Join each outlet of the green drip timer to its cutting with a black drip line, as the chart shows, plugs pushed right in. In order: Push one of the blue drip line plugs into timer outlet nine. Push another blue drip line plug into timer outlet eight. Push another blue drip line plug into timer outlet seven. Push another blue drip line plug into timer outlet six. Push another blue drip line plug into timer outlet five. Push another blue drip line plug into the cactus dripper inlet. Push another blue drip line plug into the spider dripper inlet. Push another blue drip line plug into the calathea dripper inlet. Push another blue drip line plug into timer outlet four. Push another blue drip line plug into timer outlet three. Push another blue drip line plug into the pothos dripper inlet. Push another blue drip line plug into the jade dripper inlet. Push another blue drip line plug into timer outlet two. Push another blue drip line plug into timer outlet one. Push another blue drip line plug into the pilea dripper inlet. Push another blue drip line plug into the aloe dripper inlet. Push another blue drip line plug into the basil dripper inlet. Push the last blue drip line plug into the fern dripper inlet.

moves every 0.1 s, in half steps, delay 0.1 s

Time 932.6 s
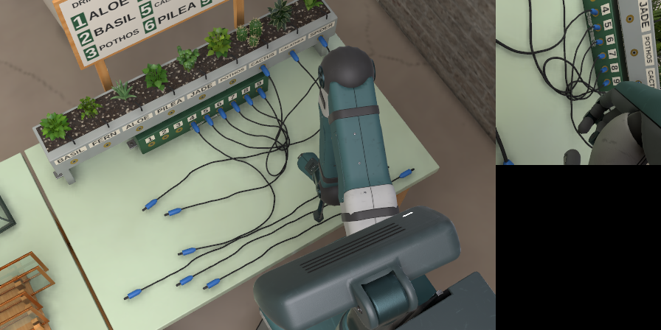C565 R546898430540586531431507572013t517527606i517567608m506543574e543761417

R551552495506526510500
R534552498507518508500
R518532500505510504500
R506512501
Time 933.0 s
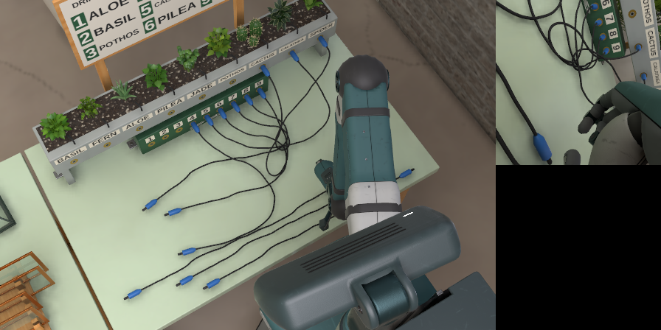C565 R555908429539588528445498583013t517527606i517567608m506543574e552776422

hold
hold
R500530500
R501556498
R501558498
